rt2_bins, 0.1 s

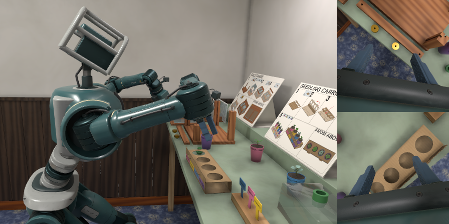R 472 -120 160, 35 -27 -89, -62 -78 -1, 76. L 418 320 162, 52 19 -83, 34 -94 0, 76. Base. Camera 75 -996 459, 25 94 -22, 97 -25 2

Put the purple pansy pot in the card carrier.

0 128 128 128 128 128 128 79 128 128 128 128 128 128 79 128 130 127
